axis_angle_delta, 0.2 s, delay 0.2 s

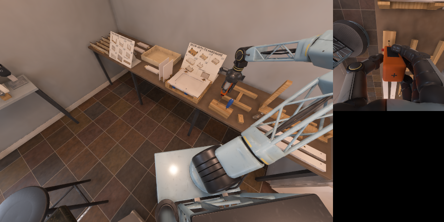R 592 -344 266, 1 -1 -100, 69 -73 1, 35, tips 0 -23 174, 30 15 176, 0 36 179, -30 -1 175. Base. Head -8 56. Camera 11 193 922, 56 -7 -83, -13 -99 0

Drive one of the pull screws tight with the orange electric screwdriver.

position: 3.2 3.4 4.2; rotation: -0.03 -0.14 0.99 0.5; gripper: 2.1; thumb: 0.0 2.7 -1.3; index: 0.0 -0.9 -0.3; middle: 0.0 -3.0 -1.0; ring: 0.0 -0.2 -0.1
base: 0.0 0.0 0.0
